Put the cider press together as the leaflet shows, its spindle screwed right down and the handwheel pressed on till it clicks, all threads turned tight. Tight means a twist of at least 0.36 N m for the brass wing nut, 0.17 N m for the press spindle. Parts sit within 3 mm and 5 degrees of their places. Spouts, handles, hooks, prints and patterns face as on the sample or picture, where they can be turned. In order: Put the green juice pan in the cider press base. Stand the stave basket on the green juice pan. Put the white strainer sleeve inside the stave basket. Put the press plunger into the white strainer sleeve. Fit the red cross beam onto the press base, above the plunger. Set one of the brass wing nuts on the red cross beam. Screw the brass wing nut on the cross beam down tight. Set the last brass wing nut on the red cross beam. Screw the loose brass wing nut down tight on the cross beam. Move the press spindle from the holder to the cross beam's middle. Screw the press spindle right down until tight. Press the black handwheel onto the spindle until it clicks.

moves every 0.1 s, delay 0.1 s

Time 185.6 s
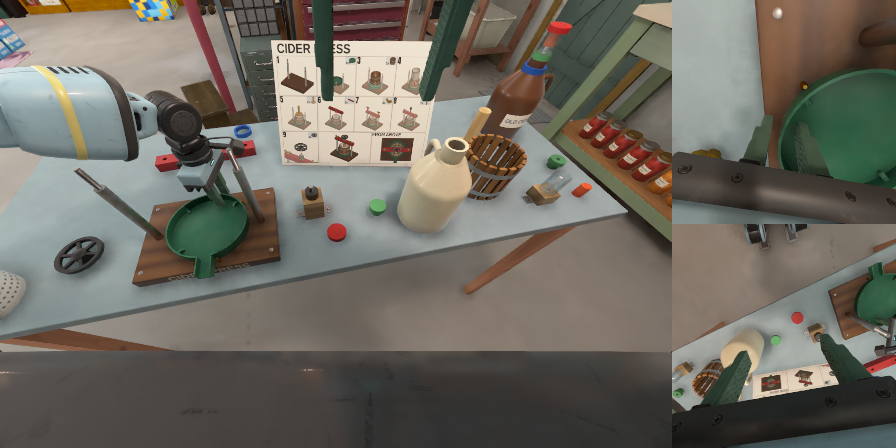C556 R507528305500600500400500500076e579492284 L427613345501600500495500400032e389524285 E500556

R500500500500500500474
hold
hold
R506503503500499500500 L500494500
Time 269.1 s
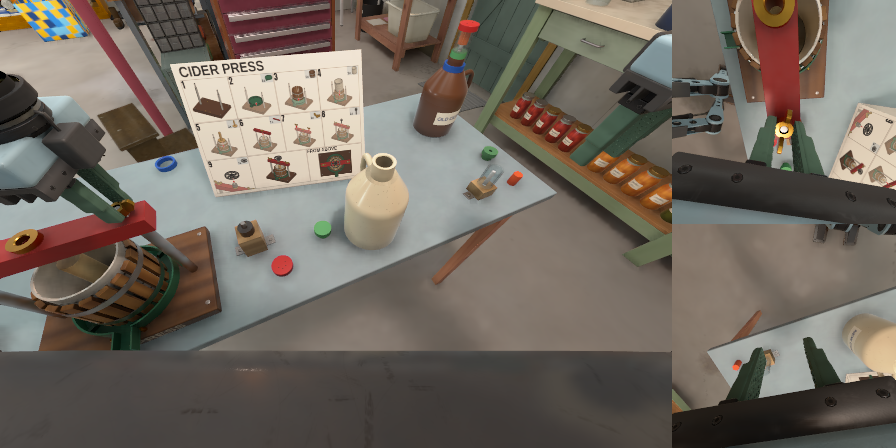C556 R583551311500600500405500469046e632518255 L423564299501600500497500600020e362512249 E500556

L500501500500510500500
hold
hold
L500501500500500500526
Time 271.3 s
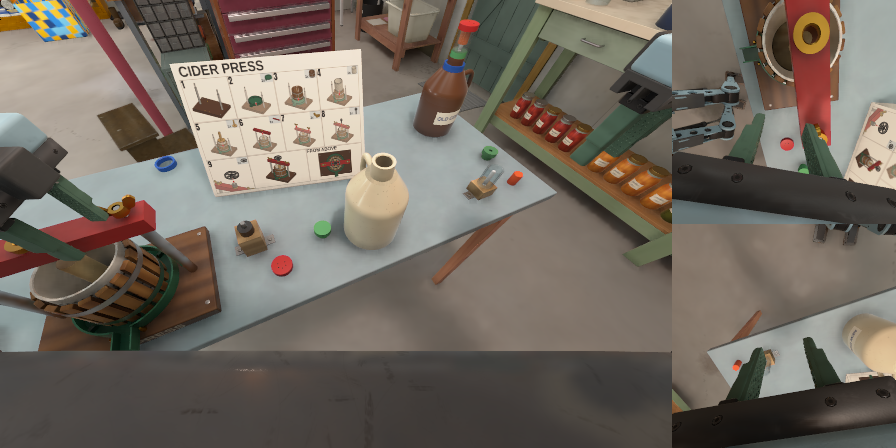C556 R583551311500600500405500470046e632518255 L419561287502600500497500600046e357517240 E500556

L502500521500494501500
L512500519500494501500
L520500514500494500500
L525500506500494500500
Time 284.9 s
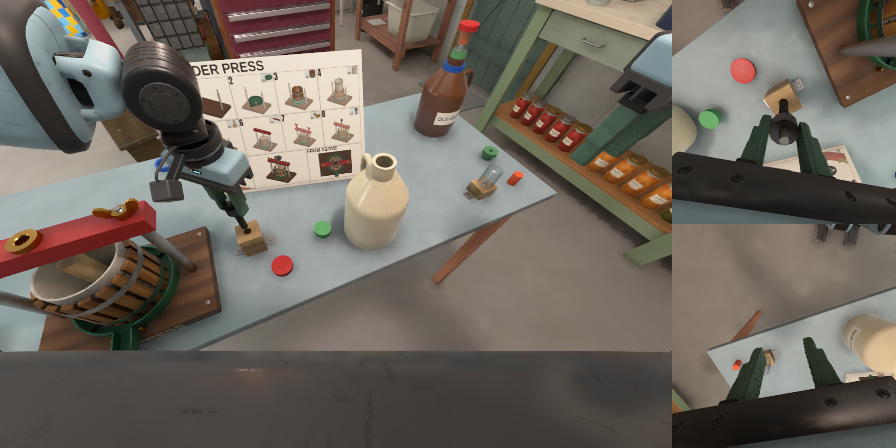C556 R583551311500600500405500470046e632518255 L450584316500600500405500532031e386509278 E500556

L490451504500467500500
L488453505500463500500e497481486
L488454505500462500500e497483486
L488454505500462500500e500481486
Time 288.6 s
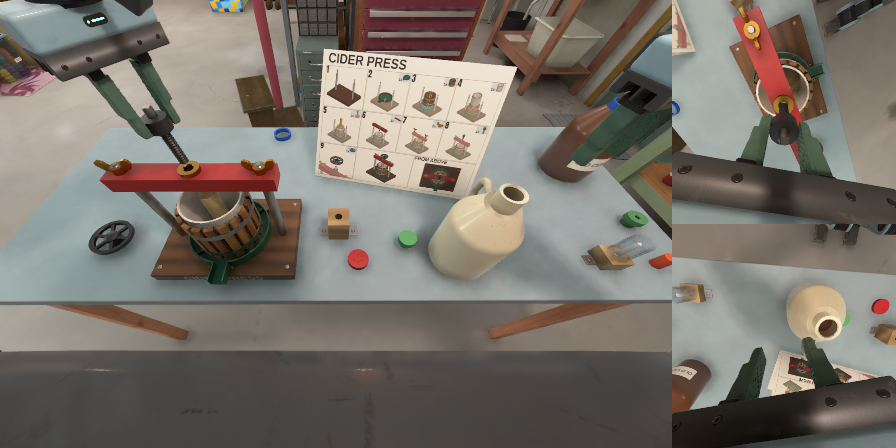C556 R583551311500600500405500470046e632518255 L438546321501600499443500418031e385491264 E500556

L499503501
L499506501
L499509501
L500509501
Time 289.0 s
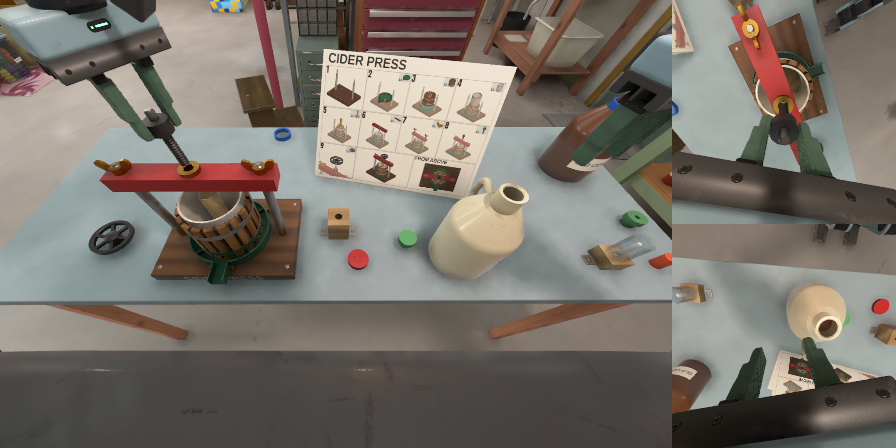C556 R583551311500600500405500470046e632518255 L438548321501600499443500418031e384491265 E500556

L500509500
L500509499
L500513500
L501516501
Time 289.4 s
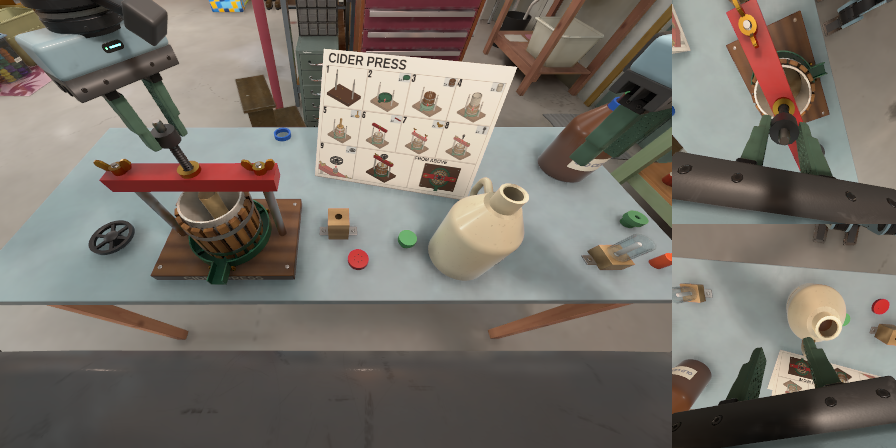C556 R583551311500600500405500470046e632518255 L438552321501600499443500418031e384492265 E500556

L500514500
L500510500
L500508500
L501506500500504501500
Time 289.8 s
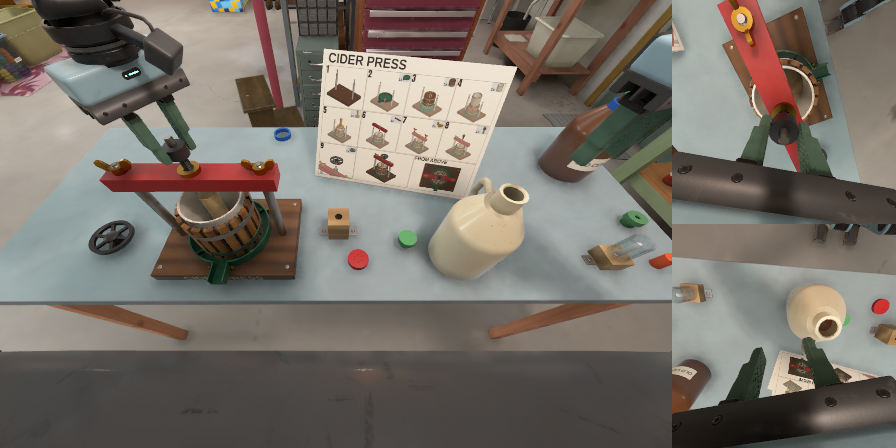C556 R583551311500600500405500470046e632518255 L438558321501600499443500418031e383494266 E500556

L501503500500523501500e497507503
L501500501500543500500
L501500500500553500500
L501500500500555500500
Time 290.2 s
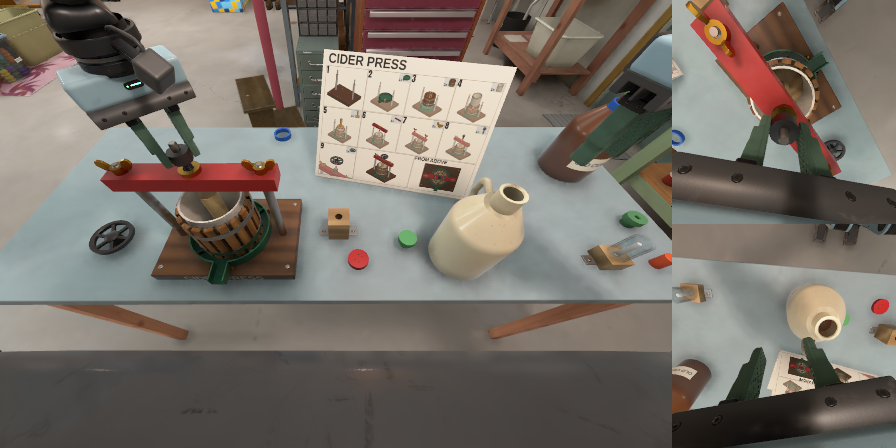C556 R583551311500600500405500469046e632518255 L438560321500600500419500441031e383497268 E500556

L501500500500556500500e495513504
L501500500500552500500
L500500500500532500500
hold
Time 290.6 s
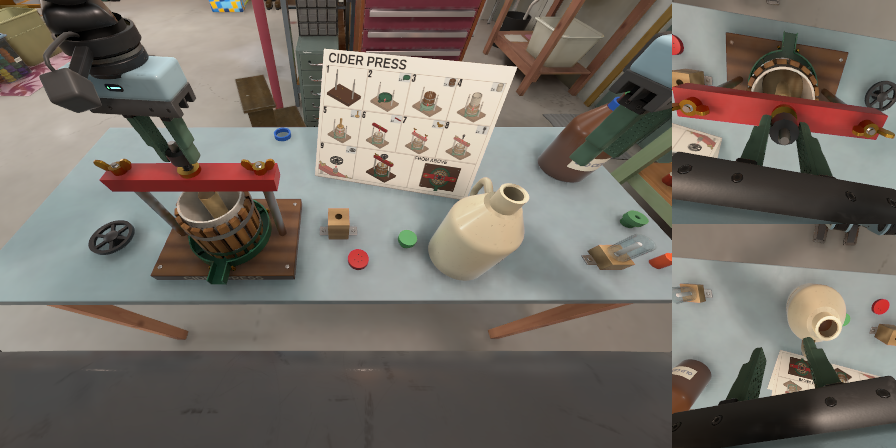C556 R583551311500600500405500469046e632518255 L438560321500600500402500517031e381501269 E500556

L500500500500502500500
hold
hold
L500500500500500500510
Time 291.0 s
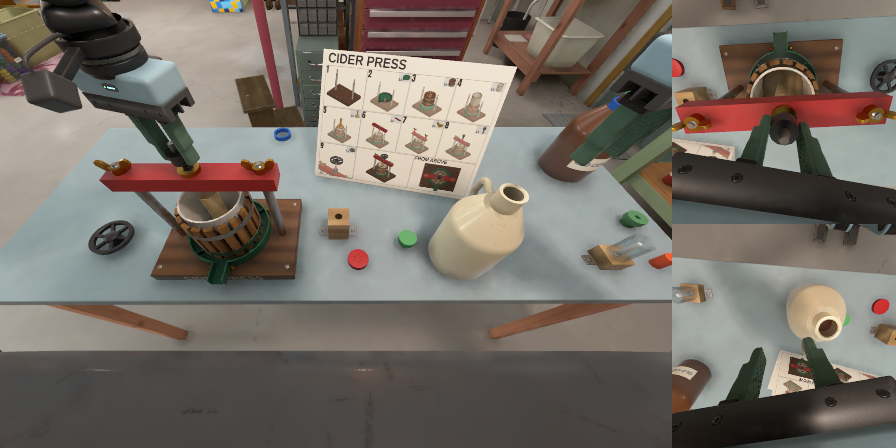C556 R583551311500600500405500470046e632518255 L438560321500600501404500528031e380502269 E500556

L500500500500500500509
hold
hold
L500500499
L501500492
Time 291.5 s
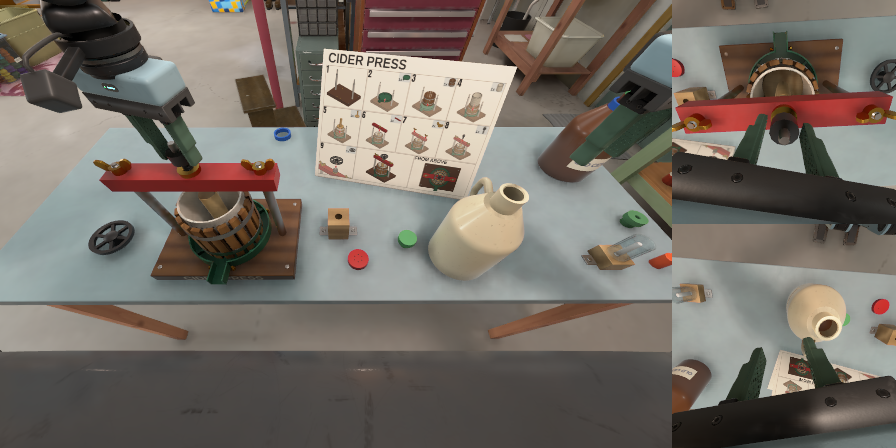C556 R583551311500600500405500470046e632518255 L438560321500600501404500528040e380502269 E500556

L502499488500500499500
L503499497
L504500510
L507500517
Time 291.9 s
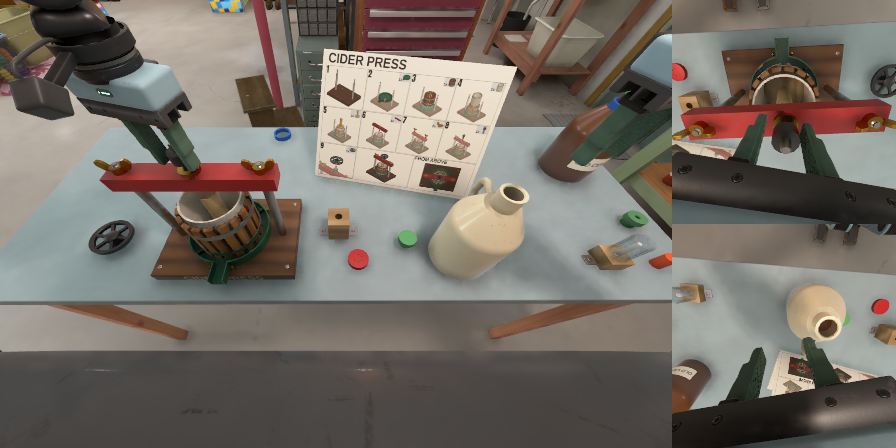C556 R583551311500600500405500469046e632518255 L439560319501600501404501528040e380501268 E500556

L510500517500500500500
L514500512
L518500505
L521500497
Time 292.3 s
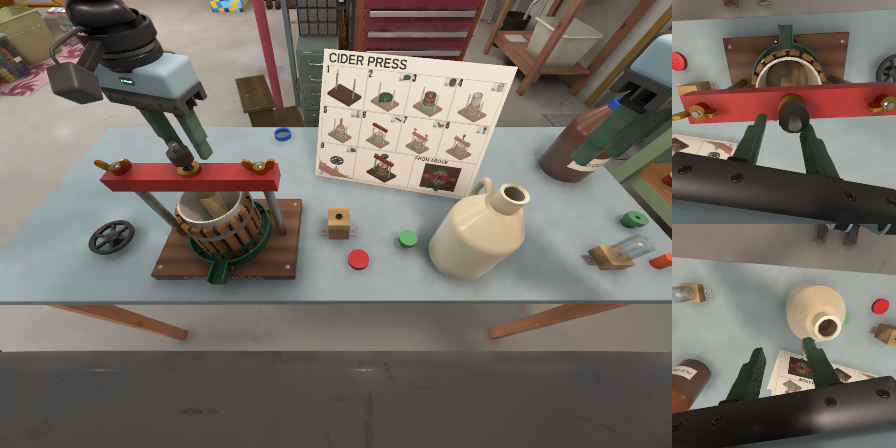C556 R583551311500600500405500470046e632518255 L442560325501600501404500527041e385501272 E500556

L519500491
L512500486
L505501483
L498501480e490502493
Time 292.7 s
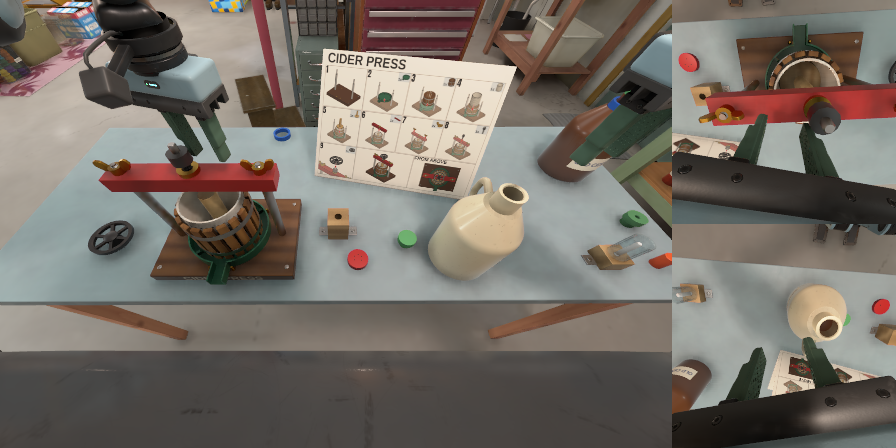C556 R583551311500600500405500469046e632518255 L449560323501600501404501528040e388499274 E500556

L493501481
L490501484
L486501487
L481501494
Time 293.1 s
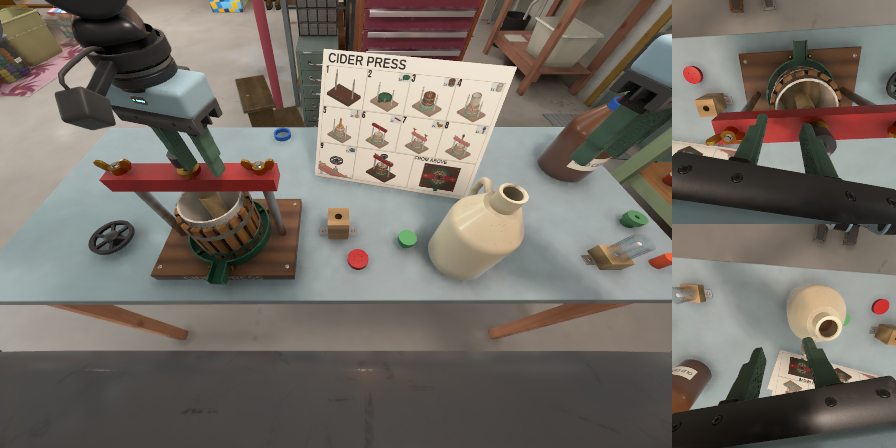C556 R583551311500600500405500470046e632518255 L448561315502600501404501528039e383500271 E500556

L479501502
L482501510
L487501515
L495501519
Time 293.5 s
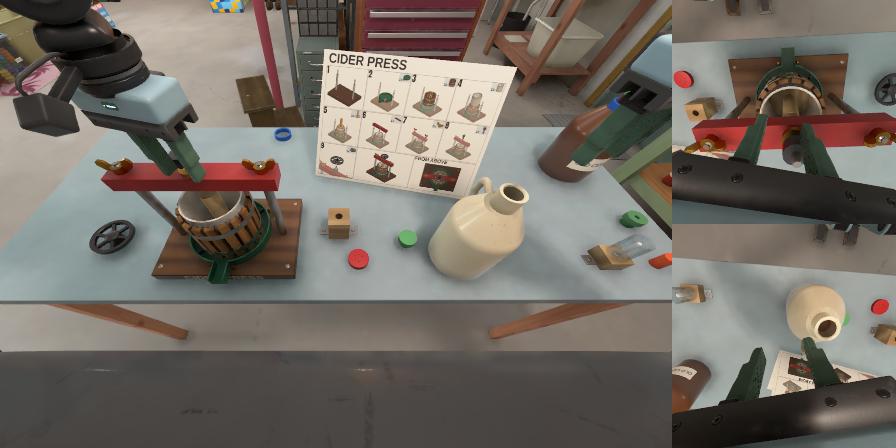C555 R583551311500600500405500470046e632518256 L441561314501600500404501527040e379501267 E500556

L502501521
L507501520
L509500518
L513500512
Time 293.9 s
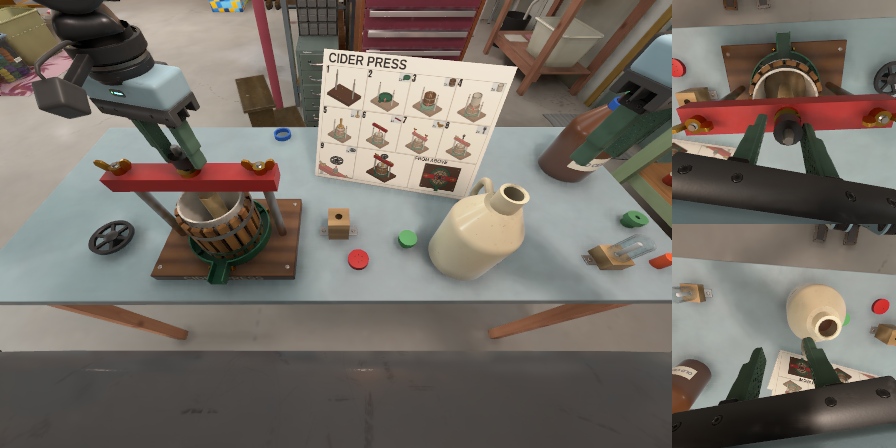C556 R583551311500600500405500470046e632518255 L440561322501600500404501527041e382501270 E500556

L518500506
L521500499e510500509
L520500492
L512501487
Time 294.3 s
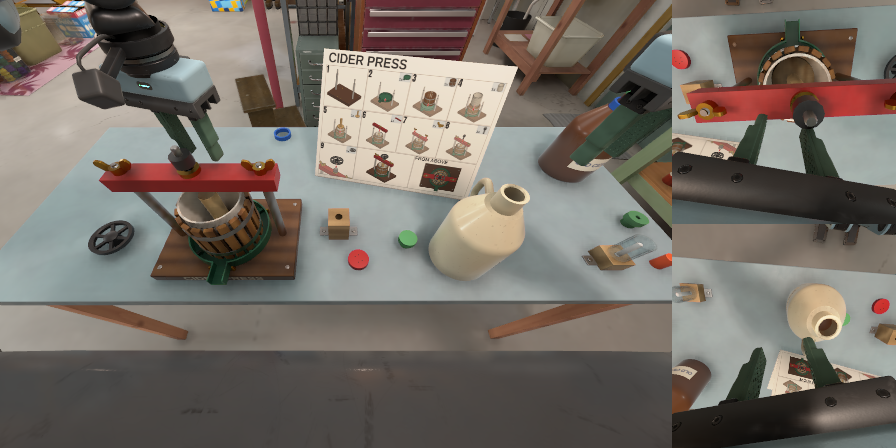C556 R583551311500600500405500470046e632518255 L446562325501600501404501528040e387501274 E500556

L506501484
L499501481
L494501481
L490501483
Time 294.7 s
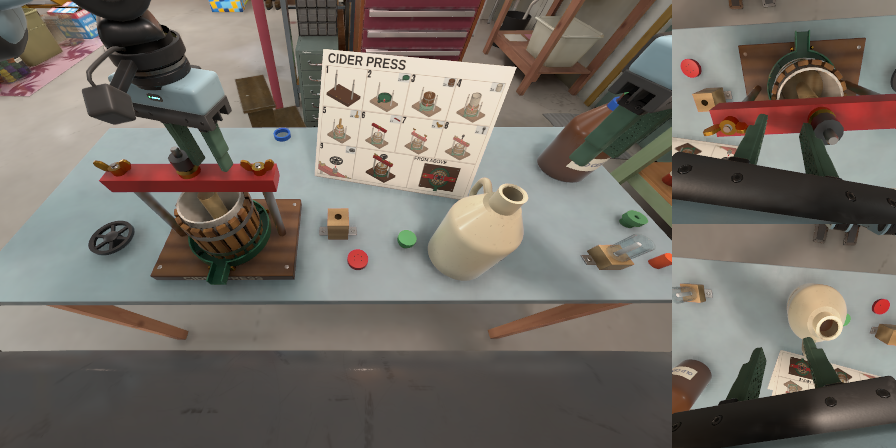C556 R583551311500600500405500469046e632518255 L449562319501600501404501528040e386500273 E500556

L487501486
L482502493
L479502501
L481502509
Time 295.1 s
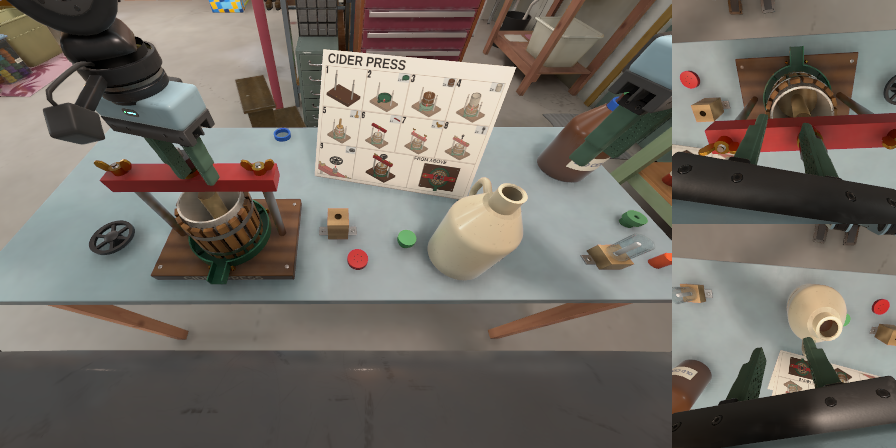C555 R583551311500600500405500469046e632518256 L445562313502600500404501528039e381501269 E500556

L485501514
L493501519
L501501522
L506501520e510503512
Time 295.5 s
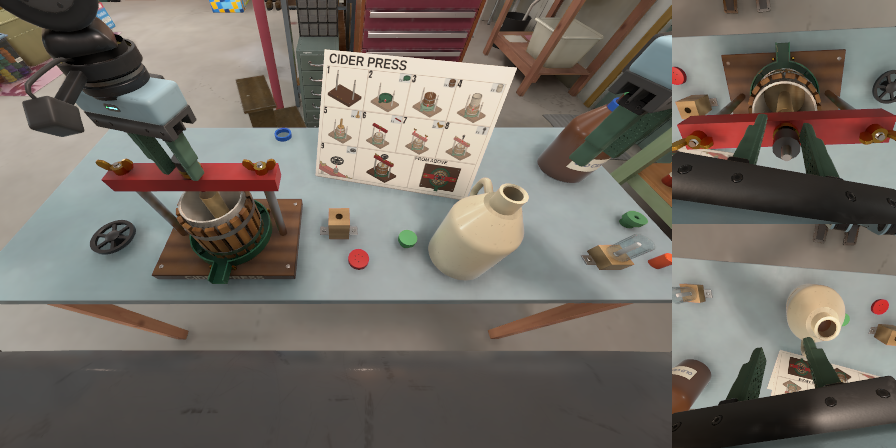C555 R583551311500600500405500470046e632518255 L439563317501600500404501527041e379502268 E500556

L506500516
L500500504
L495500494501497500500
L494500493500478500500
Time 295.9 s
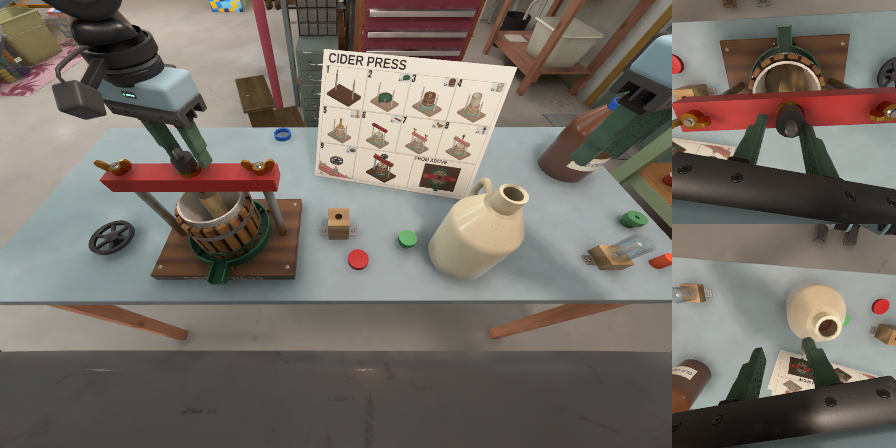C556 R583551311500600500405500470046e632518255 L440563323501600500404501527040e382503271 E500556

L497500497500458499500
L499500500500450499500e502493497
L500500500500449500500
L500500500500448500500
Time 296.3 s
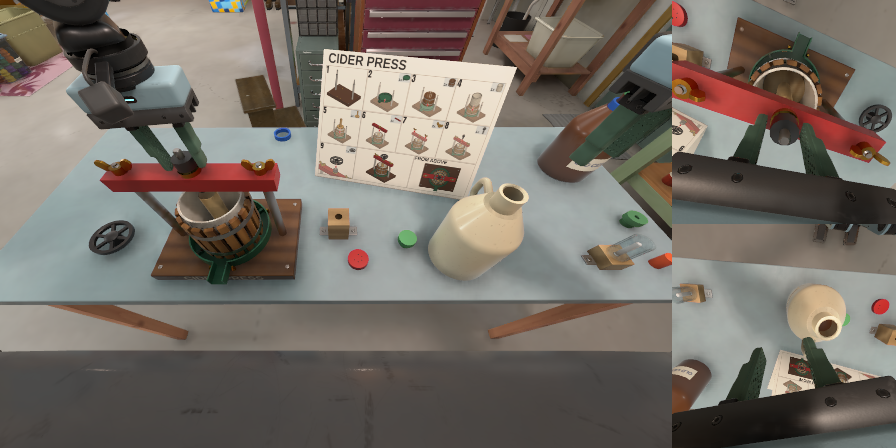C556 R583551311500600500405500470046e632518255 L438563321501600501403501476040e381500269 E500556

L500500500500448500500e504492498
L500500500500448500500
L500500500500452500500
L500500500500470500500
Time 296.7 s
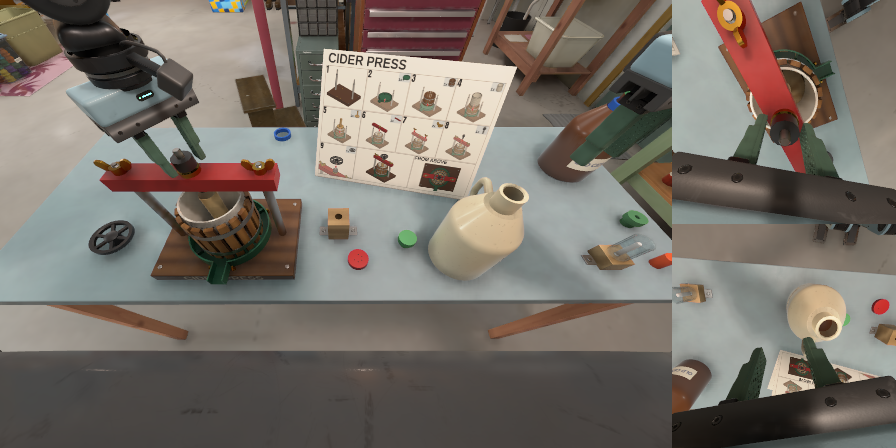C556 R583551311500600500405500470046e632518255 L438563321501600501448501415040e383496267 E500556

L500500500500489500500
hold
hold
L500500500500500500460
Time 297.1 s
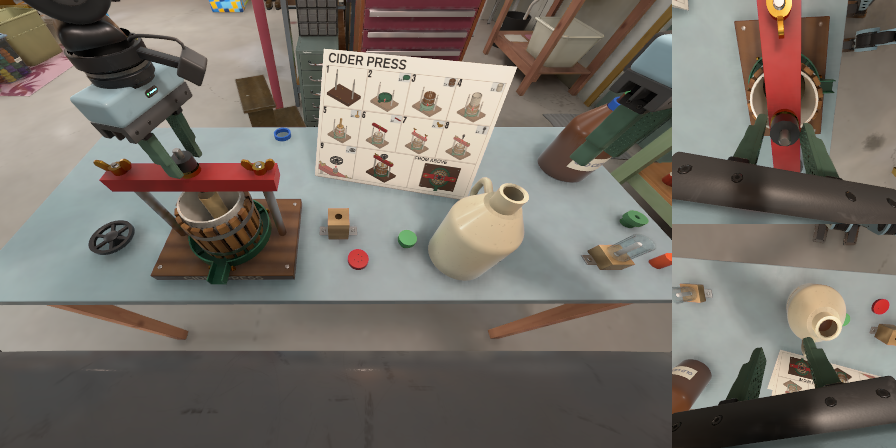C556 R583551311500600500405500470046e632518255 L438563321501600500473501404040e384494267 E500556

hold
hold
hold
L501500501500505499500
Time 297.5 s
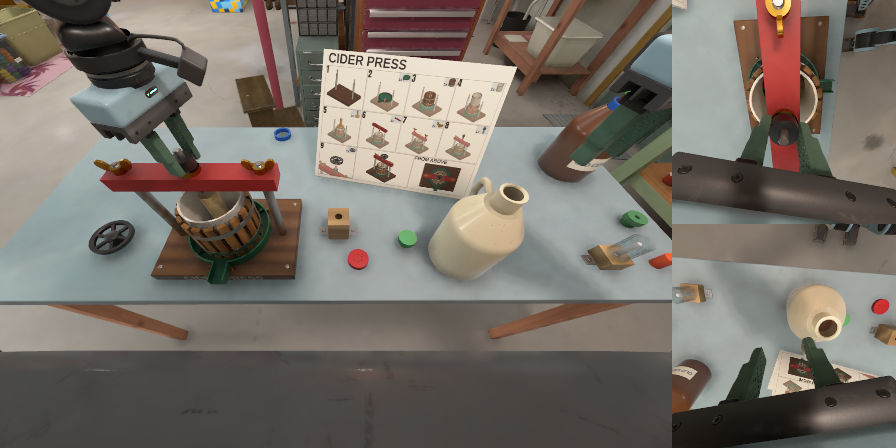C556 R583551311500600500405500470046e632518255 L438563321500600500473500404031e384494267 E500556

L501500501500525500500
L500500501501546500500e494511503
L500500501500556500500
L500500501500558500500
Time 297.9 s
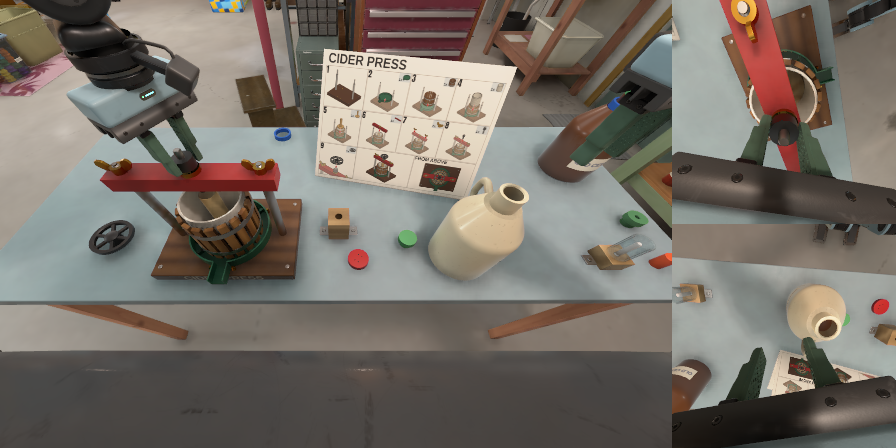C556 R583551311500600500405500470046e632518255 L438563321501600500441501419031e383497268 E500556

L500500501500558500500e495512503
L500499501500558500500
L500499501500558500500
L500499501500558500500
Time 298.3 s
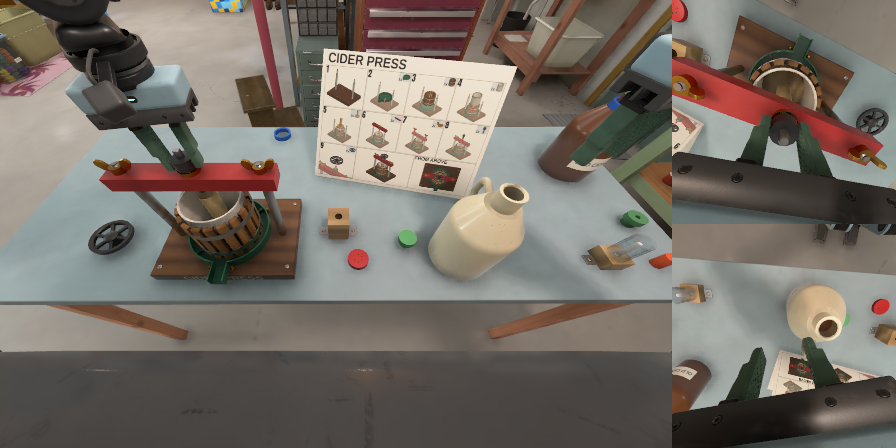C556 R583551311500600500405500470046e632518255 L438563321501600500400501493031e380501269 E500556

L500499501500558500500e496511503
L500499501500558500500
L500499501500558500500
L500499501501558500500
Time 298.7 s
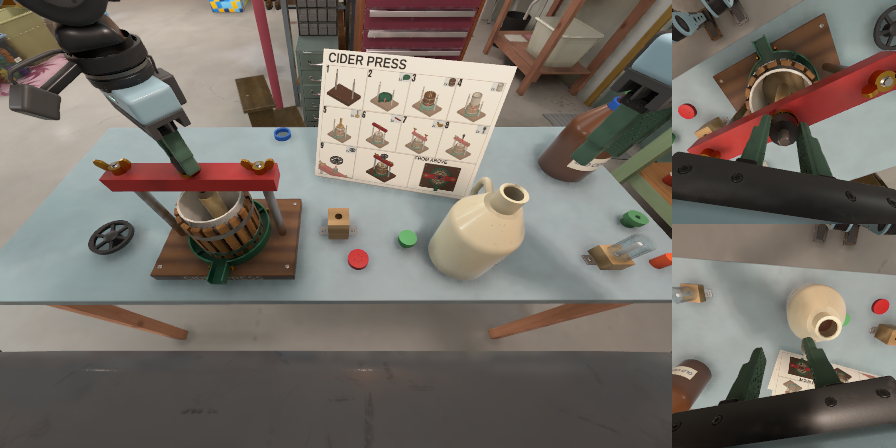C556 R583551311500600500405500470046e632518255 L438563321501600500430501572031e379505270 E500556

L500499501501558500500e498509503
L500499501500558500500
L500499501501558500500
L500499501501557500500e498508502
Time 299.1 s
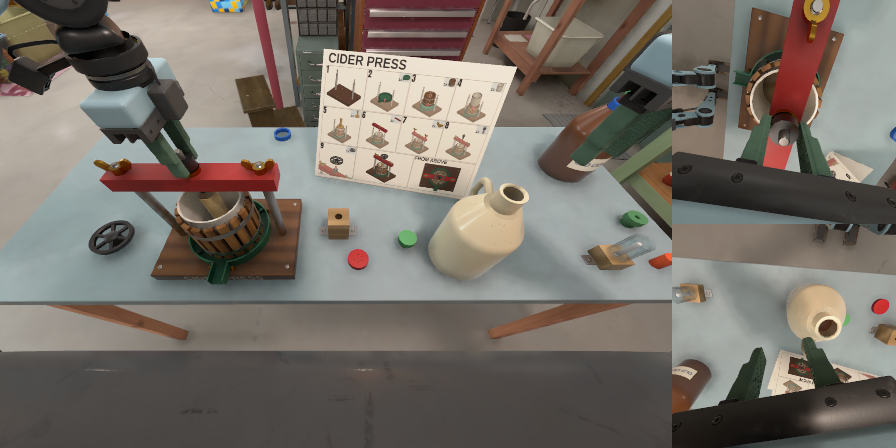C556 R583551311500600500405500469046e632518255 L438564321501600500510500599031e378509271 E500556

L500499501501558500500
L500499501501558500500
L500499501501558500500e499507502
L500499501501558500500
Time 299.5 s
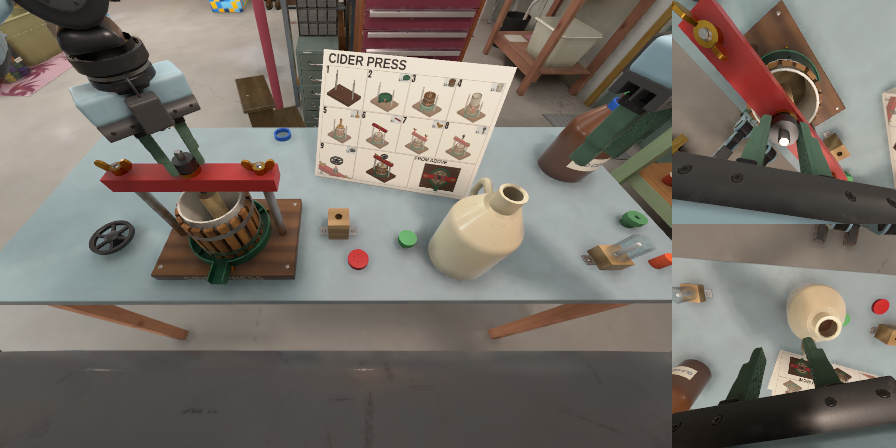C556 R583551311500600500405500470046e632518255 L438564321501600500583499556031e378511272 E500556

L500499501501558500500
L500499501501554500500e499508502
L500499501501534500500
hold
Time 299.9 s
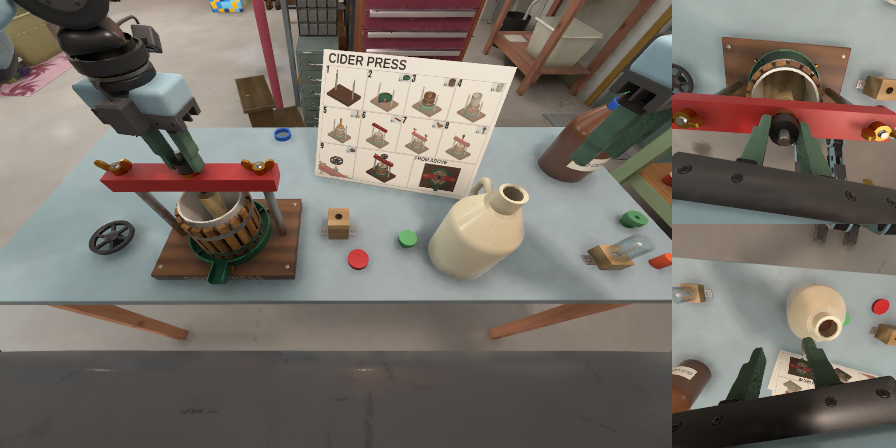C556 R583551311500600500405500470046e632518255 L438564321501600500597499476031e377515273 E500556

L500499500500503500500
hold
L500499500500502500540
L500499500500502500540
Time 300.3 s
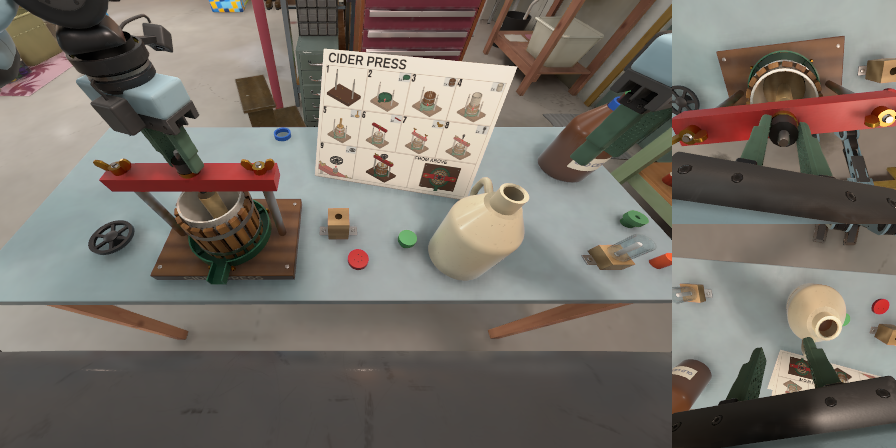C556 R583551311500600500405500470046e632518255 L438564321501600500594499467031e377515273 E500556

L500500500500501500540
L500500500500500500540
L500500500500500500540
hold
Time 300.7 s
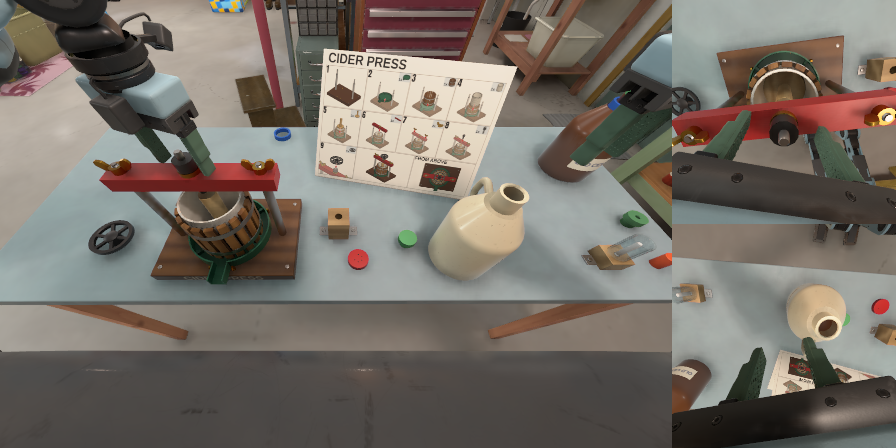C556 R583551311500600500405500470046e632518255 L438563321501600501594499465084e377515273 E500556

hold
hold
L500498500
L500487500
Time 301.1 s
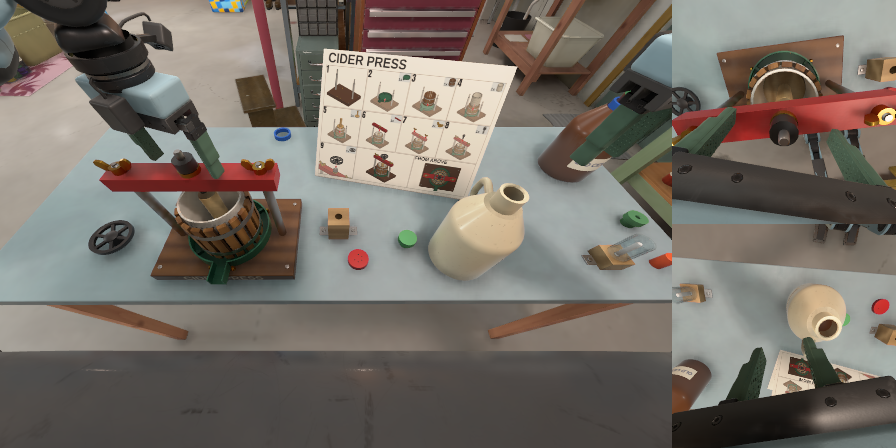C556 R583551311500600500405500469046e632518255 L438563321501600501594499465110e377515273 E500556

L499474499
L494463499500496500500
L487459499500492500500
L471467499500487500500
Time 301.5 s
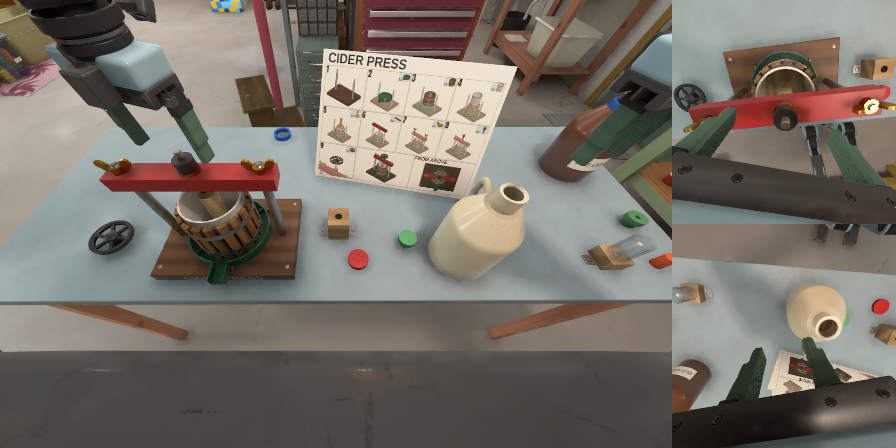C556 R583551311500600500405500470046e632518255 L437553321501600501595499468110e378510271 E500556

L455480499500482500500
L444494498499478500500
L440504498499476501500
L441511498500474501500
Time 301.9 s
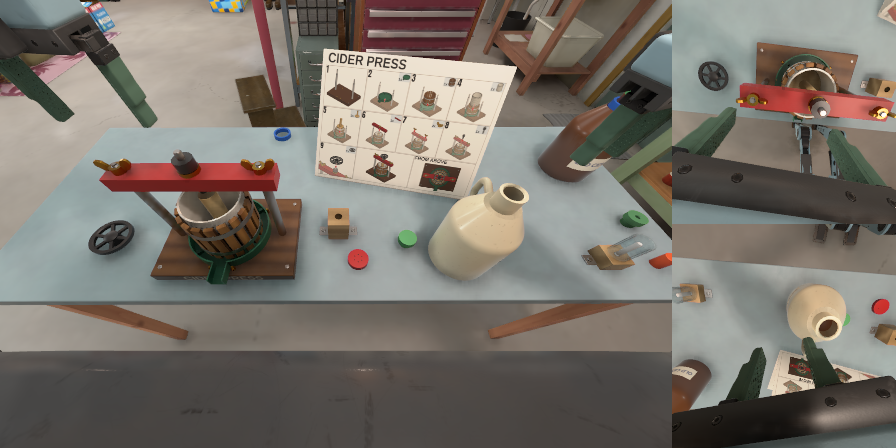C556 R583551311500600500405500470046e632518255 L420544321501600501600499493110e371509263 E500556

L442516498500472500500
L445523498500471500500
L448530498500471501500
L454538499500471501500
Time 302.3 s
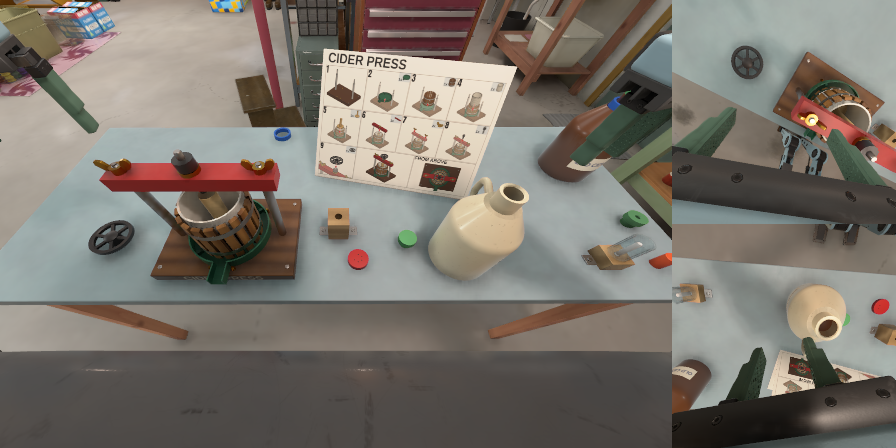C556 R583551311500600500405500469046e632518255 L394551320501600501594499534110e362515251 E500556

L460544499500471500500
L467550499500472500500
L473554500500473501500
L481557500500475501500
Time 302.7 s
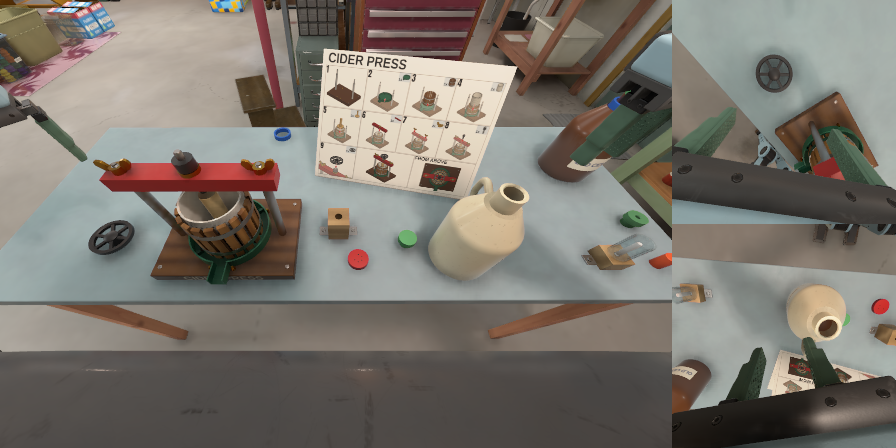C556 R583551311500600500405500470046e632518255 L376570319501600500571499571110e357523244 E500556

L486558500500477500500
L491553500500481500500e498515501
L495546500500486500500
L498536500501492500500
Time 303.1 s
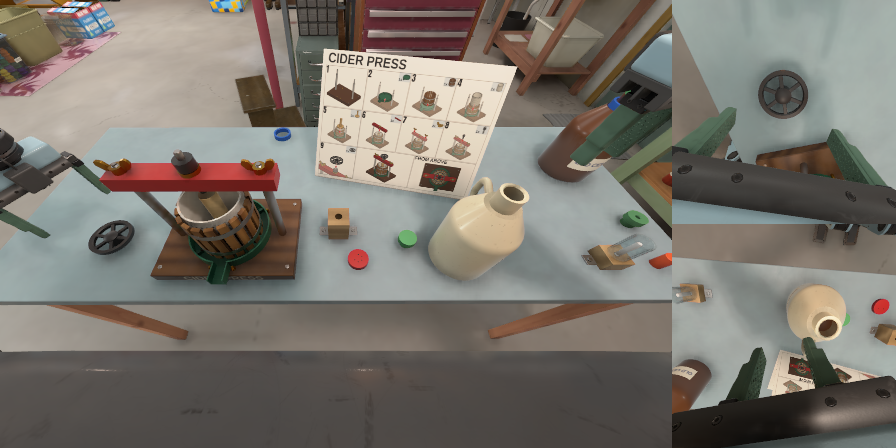C556 R583551311500600500405500470046e632518255 L369594319500600500542500591110e356530243 E500556

L500525501501497500500
L500513500500499500500
L500504500
hold
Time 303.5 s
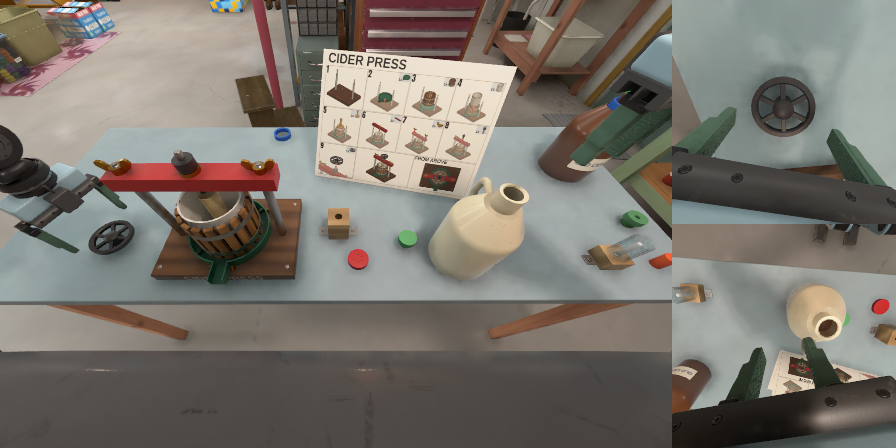C556 R583551311500600500405500470046e632518255 L368606319500600500535500594110e356532244 E500556

hold
L498510500
L497521500
L497525500
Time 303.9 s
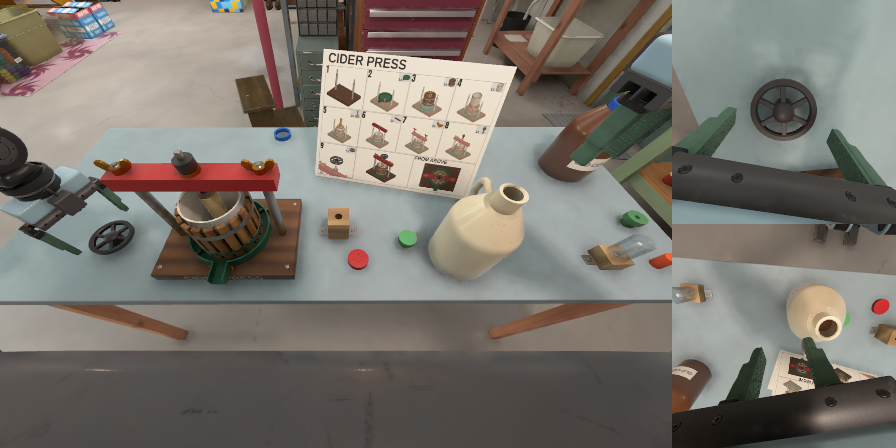C556 R583551311500600500405500469046e632518255 L368609319500600500535500594110e356533245 E500556

L499523501
L500518501
L500514500
L500507500
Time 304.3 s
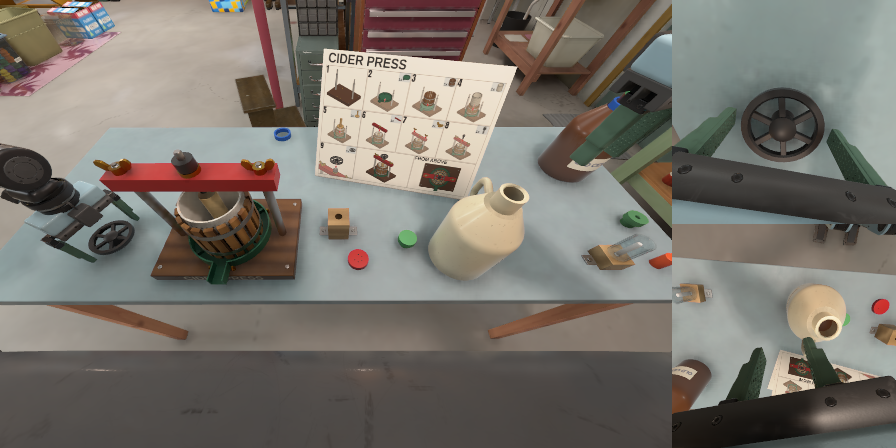C556 R583551311500600500405500469046e632518255 L367618319500600500535500594110e357535247 E500556

L500502500
hold
hold
L500500500500500500460
L500500500500500500460
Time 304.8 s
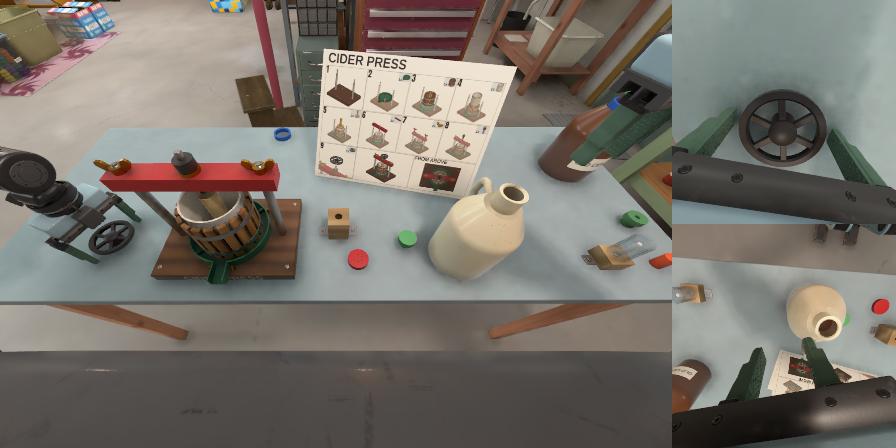C556 R583551311500600500405500470046e632518255 L367619319500600500535500594108e357535248 E500556

L500500500500500500460
L500500500500500500460
L500500500500500500490
L500500500500500500490
L500500500500500500490
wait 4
L500487500
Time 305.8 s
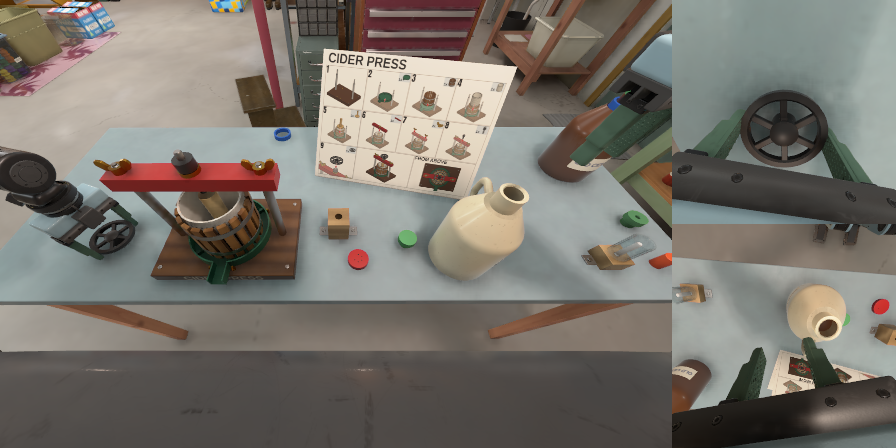C556 R583551311500600500405500470046e632518255 L367620319500600500535500594088e357535248 E500556

L500473500
L502459500
L503451499500499500500e496492489
L504447499500498500500e497493491
